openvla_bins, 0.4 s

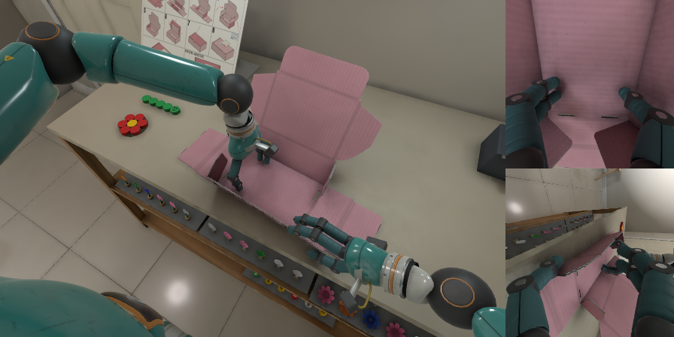R 104 140 505, -70 -11 71, -43 -73 -54, 79, tips 0 -49 146, 12 48 147, -12 47 147. L -3 7 660, 14 61 78, -58 69 -43, 87, tips 0 52 145, 12 -51 147, -12 -51 147. Base. Camera 1320, -4 -58 -81

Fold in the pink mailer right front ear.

137 98 143 128 128 128 159 128 128 128 128 128 128 128 128 128 128 128 128 128 128 128 178 128 128 128 128 128 128 128 128 128 128 128 128
